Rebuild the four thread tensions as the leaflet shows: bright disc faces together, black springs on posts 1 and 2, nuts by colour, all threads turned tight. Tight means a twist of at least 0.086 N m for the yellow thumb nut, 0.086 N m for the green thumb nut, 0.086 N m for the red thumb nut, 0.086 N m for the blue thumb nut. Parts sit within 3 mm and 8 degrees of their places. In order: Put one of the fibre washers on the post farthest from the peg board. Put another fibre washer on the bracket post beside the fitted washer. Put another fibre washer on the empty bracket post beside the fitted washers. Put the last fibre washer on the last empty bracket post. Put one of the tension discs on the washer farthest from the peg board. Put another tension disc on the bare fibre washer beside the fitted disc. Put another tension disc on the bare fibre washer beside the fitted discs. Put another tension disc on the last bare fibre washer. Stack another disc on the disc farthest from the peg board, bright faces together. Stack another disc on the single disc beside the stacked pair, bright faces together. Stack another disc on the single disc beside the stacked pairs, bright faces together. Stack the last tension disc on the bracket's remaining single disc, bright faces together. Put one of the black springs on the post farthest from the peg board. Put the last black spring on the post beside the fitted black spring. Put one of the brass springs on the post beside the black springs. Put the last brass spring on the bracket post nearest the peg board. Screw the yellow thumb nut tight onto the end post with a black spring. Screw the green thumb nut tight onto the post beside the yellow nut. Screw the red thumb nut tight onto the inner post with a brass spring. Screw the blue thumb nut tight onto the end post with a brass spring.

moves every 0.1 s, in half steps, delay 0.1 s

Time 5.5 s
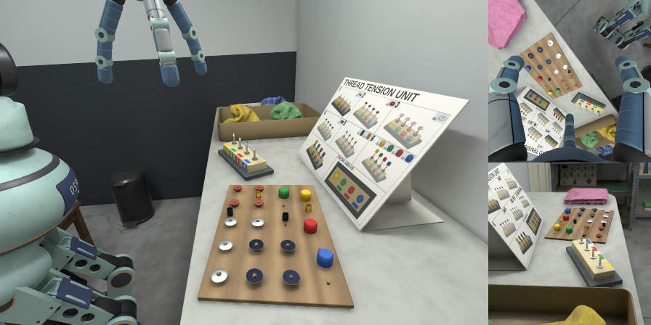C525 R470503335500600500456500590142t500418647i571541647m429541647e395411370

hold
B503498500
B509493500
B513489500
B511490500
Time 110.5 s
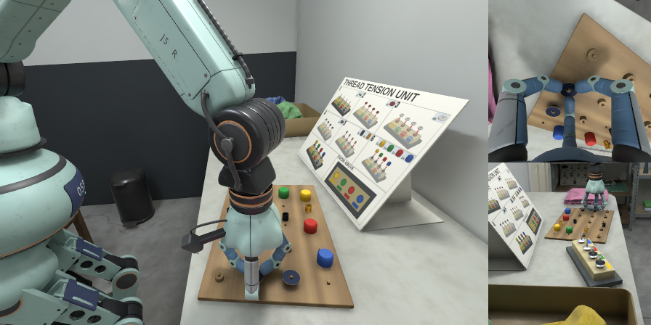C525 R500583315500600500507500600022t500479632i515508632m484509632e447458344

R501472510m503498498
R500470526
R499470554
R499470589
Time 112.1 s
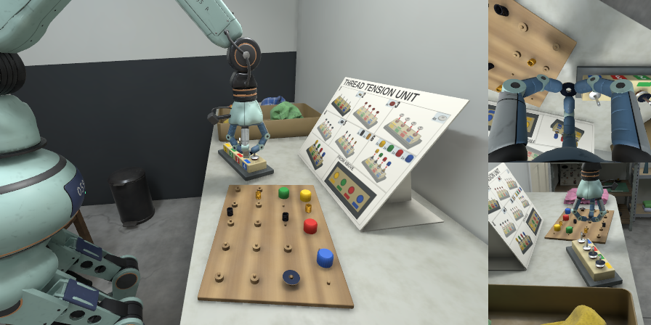C525 R499563401500600499507501600022t500479632i515508632m484508632e438439389

R500492620
R499498603
R500506575
R502514542
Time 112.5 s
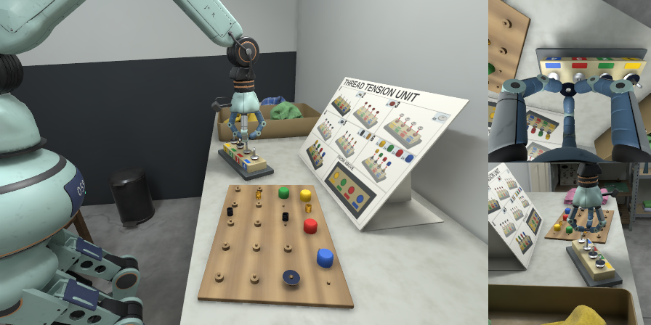C525 R499562427500600499507501600022t500479632i515508632m484508632e437443402

R500516519
hold
R500502500
R501502498
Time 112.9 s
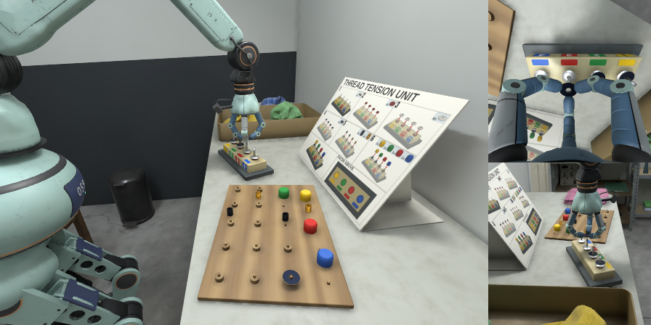C525 R499564430500600500507500600022t500479632i515508632m484508632e437445404

hold
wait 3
R499502502
Rt500503498i499499500m503497498
R499506502
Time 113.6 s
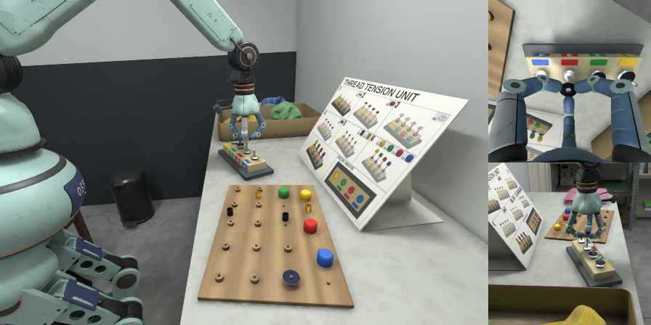C525 R499564430500600500507500600022t500479632i515508632m484508632e438445404

R499510502
R500512500
R502512501t500502499i500500499m502498499
hold
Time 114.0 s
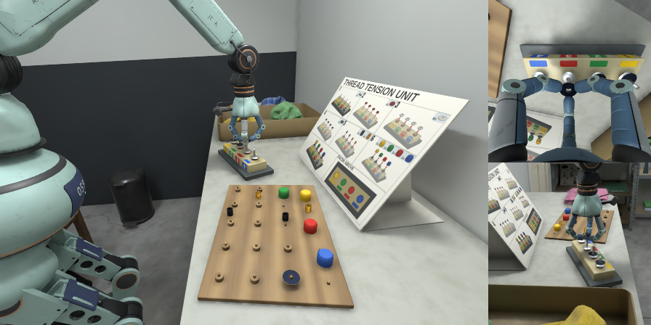C525 R499566430500600500507500600022t500479632i515508633m484508632e438446404

hold
Ri499500500
hold
R502502501
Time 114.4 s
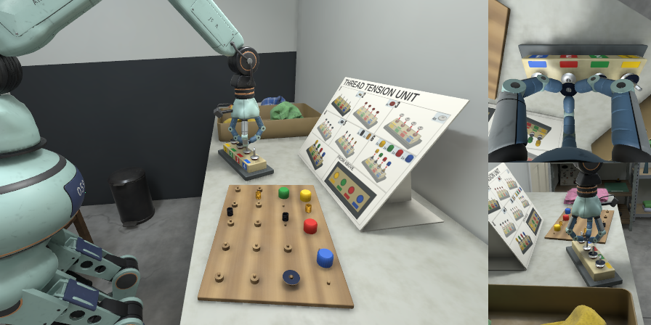C525 R499567430500600500507500600022t500479632i516508632m484508632e439447404

R502508501
R500516500
R500524500t500503498
R502528501i498499499m502498498
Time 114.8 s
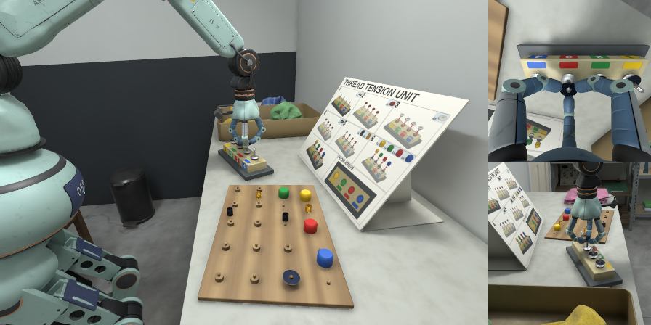C525 R499569430500600500507500600022t500479632i516508632m484508632e439448404

R502520501
R502510501i497499499
hold
hold
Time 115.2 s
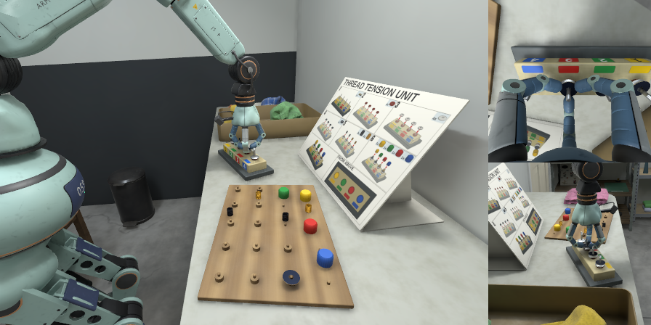C525 R499573430500600500507500600022t500479632i516508632m484508632e441450405

Rt500502499i498499499m502498499
R500502500500502500500t500501500i499500500m501499500
Rt500499500i501501500m499501500
R502500501t500497500i503502500m497502500
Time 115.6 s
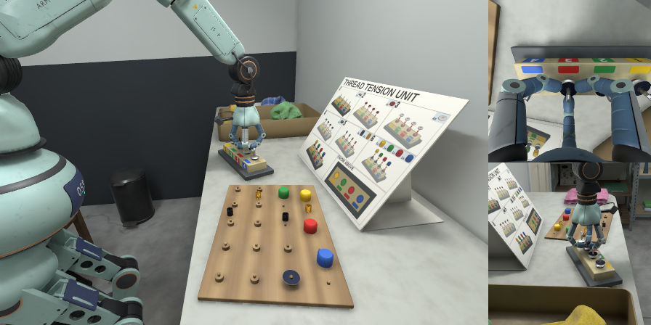C525 R499573430500600500508500600022t500479632i516508632m484508632e441450405

R500490500t500494500i505503500m495503500
R500474500i507505500m493504500
R500460496m495504500
R501456487
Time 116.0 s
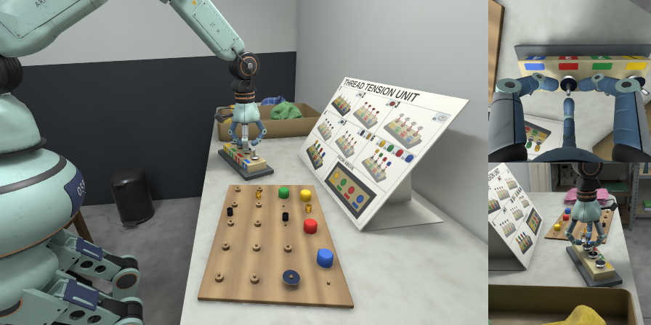C525 R499569430500600500508500600034t500473632i522512632m479511632e440449405

R505466463t500500501m499502501
R508478434500502500500
R513490404500504500500
R516498385
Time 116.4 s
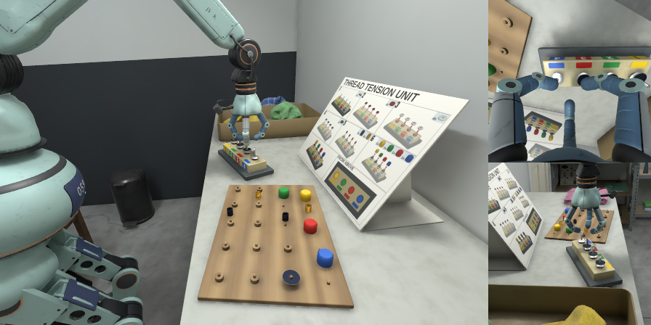C525 R501562419501600500509500600038t500473633i524513632m477514633e438443400

R518502377500502500500
R517506376500502500500
R516508377498504499500
R516510377
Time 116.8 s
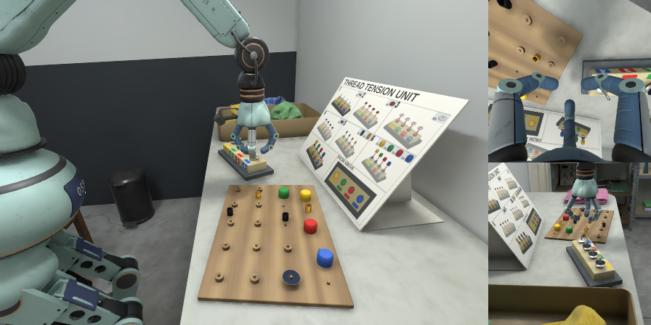C525 R504563392500600501511499599038t500473633i524513632m477514633e440441387

R517512376497502501500
R518514377499504502500
R517514376
R516514377498502499500
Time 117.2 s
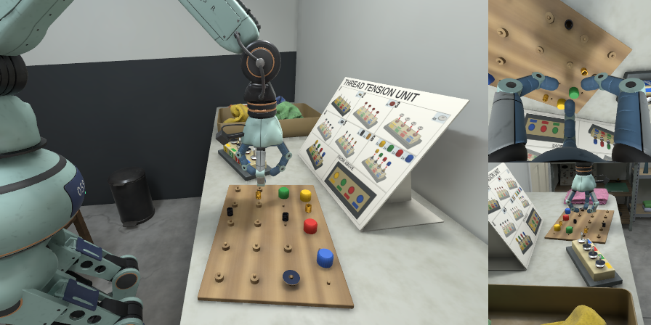C525 R508566365500600501514499599038t500473633i524513632m477514633e444444374

R516516377498502499500
R517520376498504499500
R518520377
R516522380498502499500
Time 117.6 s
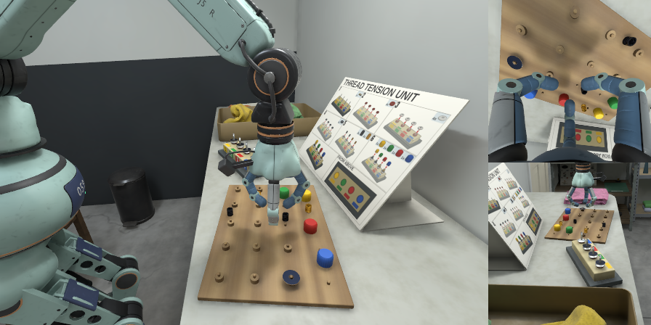C525 R512570337500600500516500599038t500473633i524513632m477514633e447451359

R514524395498502499500
R512526413498504499500
R508526446
R504524472
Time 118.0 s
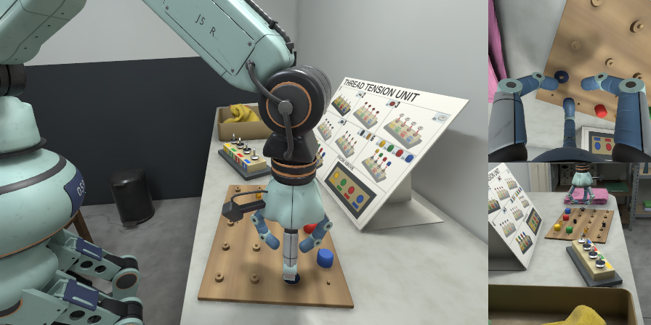C525 R515576315500600500518500598038t500473633i524513632m477514633e450464345

R502514489
R501506498
hold
hold
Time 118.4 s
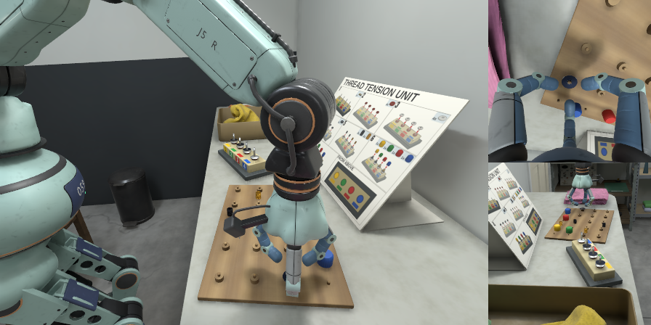C525 R515578314500600500518500598038t500473633i524513632m477514633e450465344

hold
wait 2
R500508500
R498516499
R498522499
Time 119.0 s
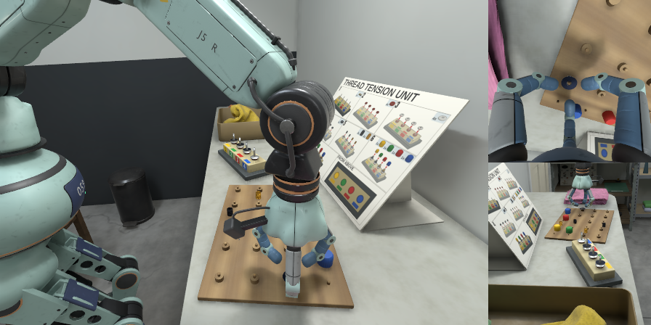C525 R515580314500600500518500598038t500473633i524513632m477514633e450466344

R500522500
R502516501
R500510500
hold
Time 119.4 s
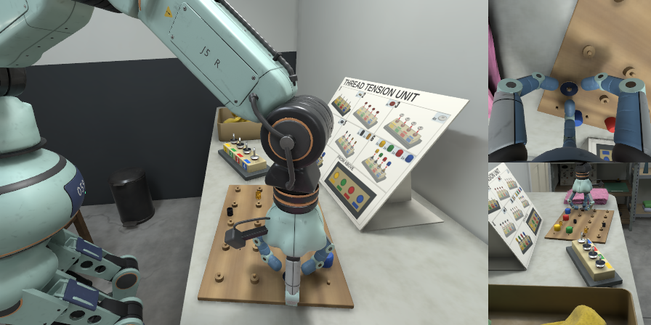C525 R515583314500600500518500598038t500473633i524513632m477514633e451469344

hold
hold
Rt500506500i496498501m505497500
hold
Ri496498500
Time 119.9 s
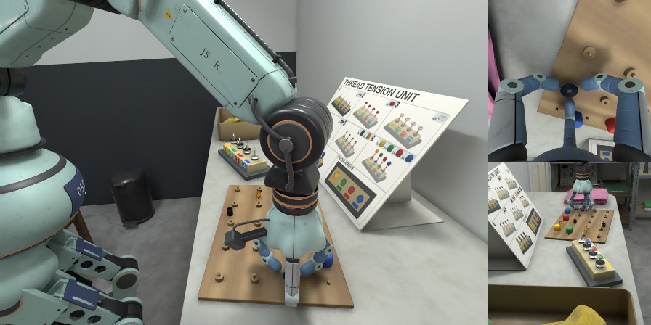C525 R515583314500600500518500598031t500477633i522512633m480512633e451469344

Rt500503500i495497500m505497500
Ri495497500m505497500
Rt500503500i495497500m505497500
Rt500499499i499499499m501499499
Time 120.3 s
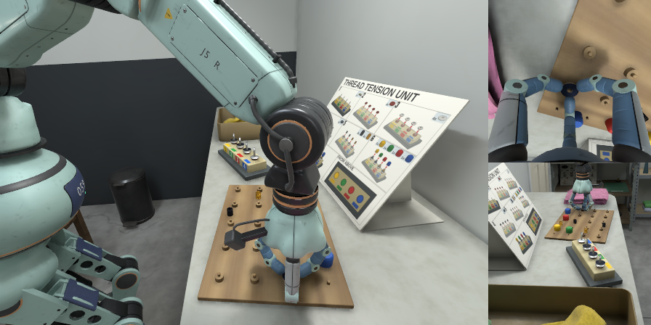C525 R515583314500600500518500598024t500480633i518510633m484510633e451469344

Rt500501498i496498497m503498497
Rt500502498i495498496m505497496
hold
R500496500
R500484500m504498498
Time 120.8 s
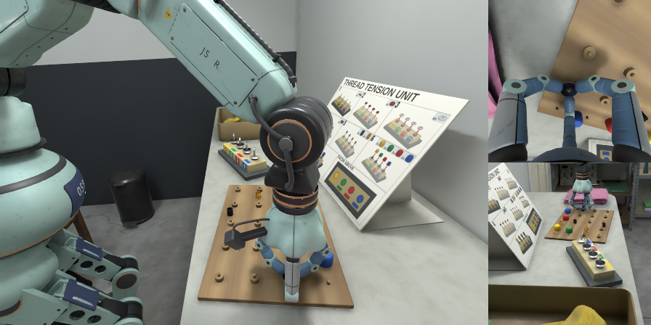C525 R515583314500600500518500598022t500480632i516509632m484509632e451469344

R500472507502500501500
R499470521
R496470545
R492470573500498500500
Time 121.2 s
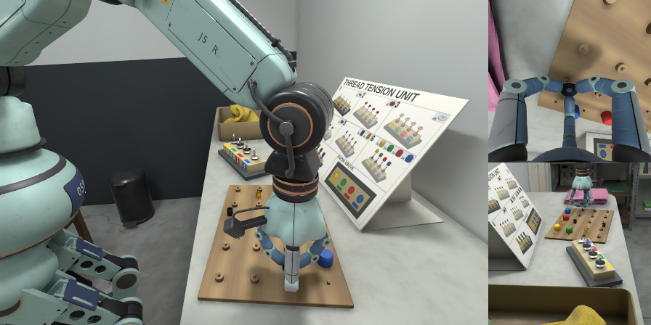C525 R515578317500600500518500598022t500480632i516509632m484509632e450463347

R490470598500496500500
R489474611
R489476618501496503500
R489476618
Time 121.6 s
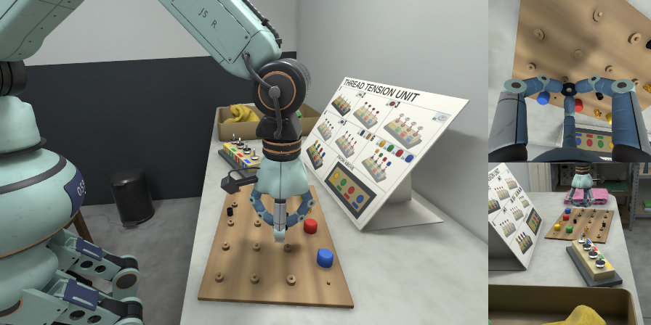C525 R513572336501600500516500599022t500480632i516509632m484509632e448454357

R491476620502498501500
R489478618500496500500
R488480620
R488482620502498501500
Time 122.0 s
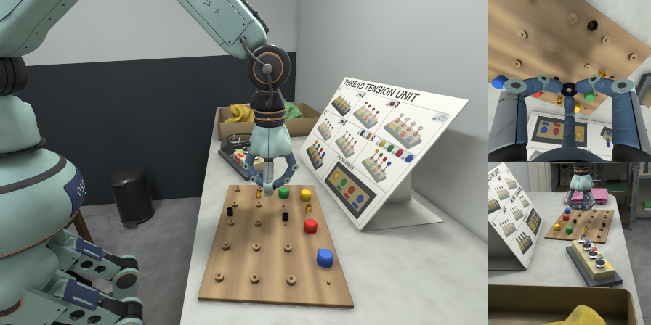C525 R510567362500600500513500599022t500480632i516509632m484509632e445447371

R489482618502498501500t500503498i497498499
R489484618502496501500
R489486618
R489488618502496501500
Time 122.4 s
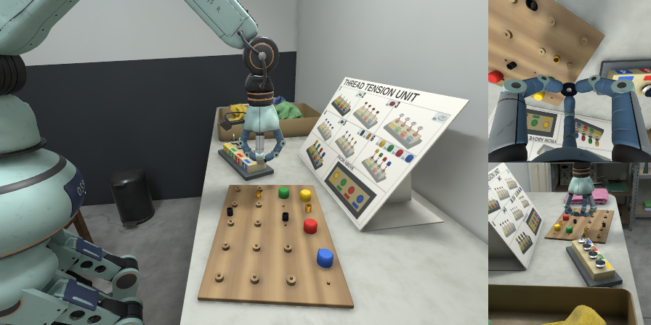C525 R508563388500600500511500599022t500480632i516509632m485509632e442443384

R489492609
R490500591
R495508565501498498500
R499514535501496498500
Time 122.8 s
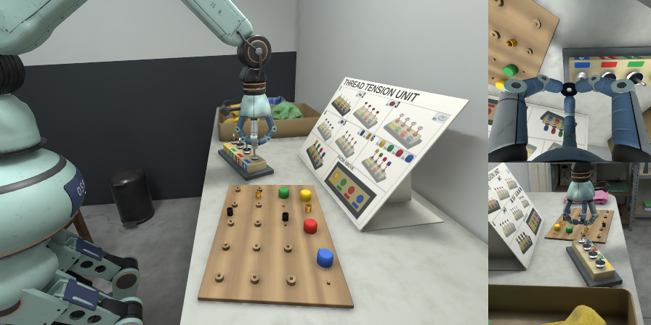C525 R505562414500600500509500600022t500480632i517509632m485509632e440445396

R500514514
R500508504
R499504502502500501500
R498502499
